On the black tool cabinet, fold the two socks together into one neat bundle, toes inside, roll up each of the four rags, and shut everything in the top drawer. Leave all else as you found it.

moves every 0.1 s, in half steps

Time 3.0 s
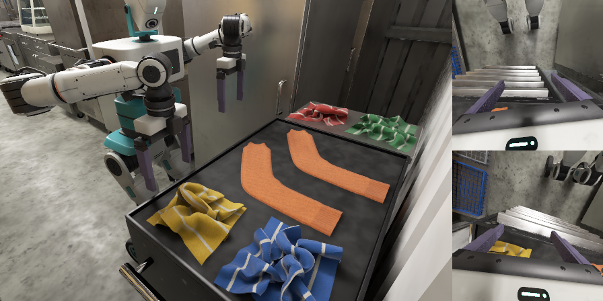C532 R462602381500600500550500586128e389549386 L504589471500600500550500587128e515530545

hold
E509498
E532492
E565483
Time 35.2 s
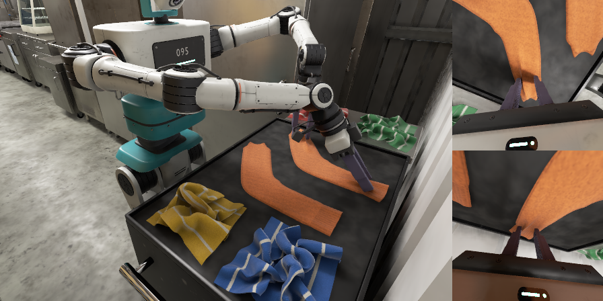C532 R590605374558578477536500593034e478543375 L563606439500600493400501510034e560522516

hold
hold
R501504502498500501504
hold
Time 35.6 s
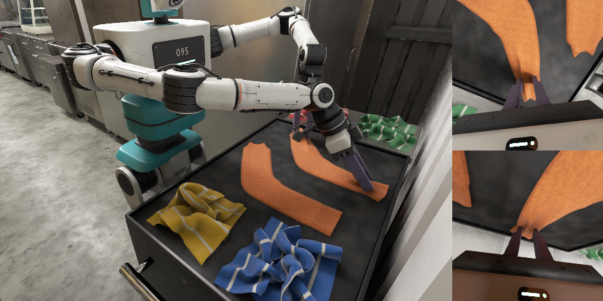C532 R590605374557579477536500593027e478543375 L564606439499600493400500510027e560522516

R500504500500500500500
R500504500500500500493 L500506500500500500493
hold
hold
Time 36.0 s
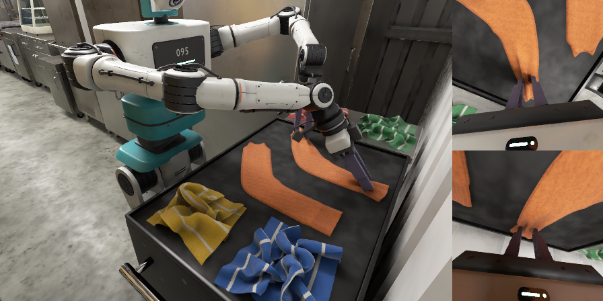C532 R590605374558578477537500593028e478543375 L564606439500600493400500510021e560522516

hold
R503506500
hold
R500504500
hold
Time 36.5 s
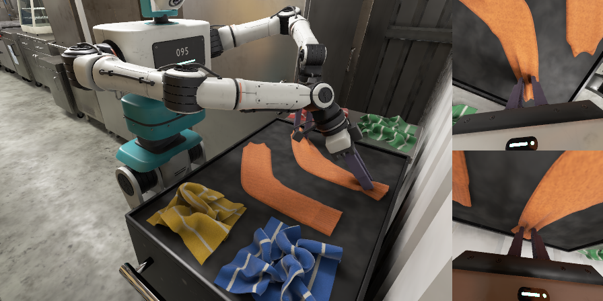C532 R590605374558578477537500593020e478543375 L564606439500600493400500510021e560522516

hold
hold
R500506500501500502493 L500506500498500501493
hold
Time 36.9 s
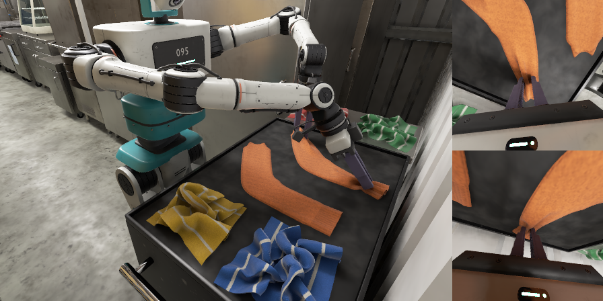C532 R590605374557579477537500593013e478543375 L564606439499600493400500510021e560522516

hold
hold
hold
hold
R501504502500500500495 L501504502500500500495
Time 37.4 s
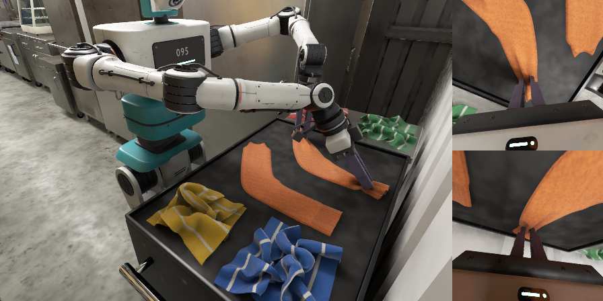C532 R590605374558579477537500593013e478543375 L563606439499600493400500510008e560522517

hold
R500506500 L500506500500500500497
hold
L500506500501500502504
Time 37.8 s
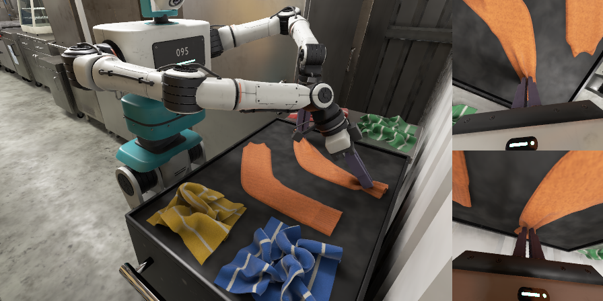C532 R590605374558578477537500593007e478543375 L563606439499600493400500510004e560522517

hold
R500504500501500502495 L501506502500500500495
hold
R502506499
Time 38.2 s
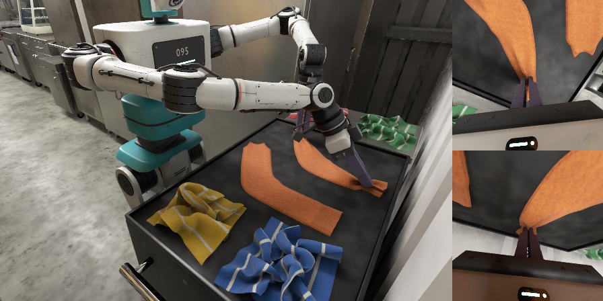C532 R590605374558579478537500593003e478543375 L563606439499600493400500510007e560522517

hold
hold
L500504500
hold
R500504500
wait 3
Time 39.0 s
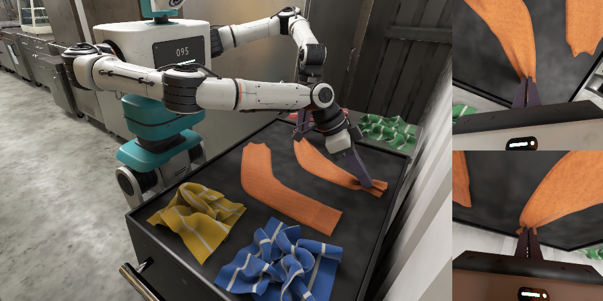C532 R590605374558579478537500593003e478543375 L563606439499600493400500510004e560522517

R501490502 L500492500
R501474502 L500476500
R501458502 L502458499
R500450500 L500450500
